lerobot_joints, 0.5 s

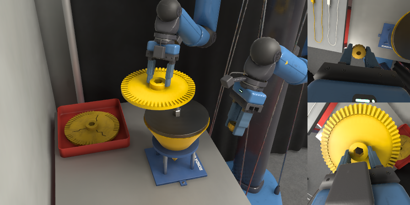R joints -7 -1 131 4 -109 -9, 453 -157 391, 34 11 -93, 31 -95 1, 52. L joints -12 0 124 0 -103 155, 468 132 357, 33 -7 -94, -58 -80 -15, 37. Torso joints 842. Base. Camera 1176 433 941, -63 -53 -56, -65 76 0
{"right_j1.pos": -6.7, "right_j2.pos": -0.9, "right_j3.pos": 131.1, "right_j4.pos": 4.0, "right_j5.pos": -109.4, "right_j6.pos": -9.4, "right_grip.pos": 55, "left_j1.pos": -12.2, "left_j2.pos": -0.4, "left_j3.pos": 123.7, "left_j4.pos": -0.2, "left_j5.pos": -103.5, "left_j6.pos": 154.8, "left_grip.pos": 40, "t1.pos": 842.1, "forward.pos": 0.0, "left.pos": 0.0, "turn_left.pos": 0.0}

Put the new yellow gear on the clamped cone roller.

{"right_j1.pos": -16.1, "right_j2.pos": -12.2, "right_j3.pos": 134.7, "right_j4.pos": 0.8, "right_j5.pos": -101.6, "right_j6.pos": -2.0, "right_grip.pos": 45, "left_j1.pos": -12.2, "left_j2.pos": -0.4, "left_j3.pos": 123.8, "left_j4.pos": -0.1, "left_j5.pos": -103.4, "left_j6.pos": 154.8, "left_grip.pos": 29, "t1.pos": 842.4, "forward.pos": 0.0, "left.pos": 0.0, "turn_left.pos": 0.0}
